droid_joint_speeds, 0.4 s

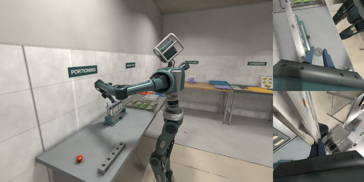R joints 56 121 -85 119 -50 92 -92, 108 -409 252, -40 61 -68, -87 -1 50, 2. L joints 76 48 -74 77 114 -95 90, 481 229 254, -29 -49 -82, -87 49 1, 29. Torso joints 485. Base. Camera -157 1169 638, 38 -89 -25, -92 -40 1

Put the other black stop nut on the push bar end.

[0.00, -0.01, -0.01, 0.00, 0.00, -0.01, 0.00, 1.00, 0.09, -0.26, -0.05, -0.48, -0.03, -0.10, -0.20, 0.78, 0.003, 0.000, 0.000, 0.000]
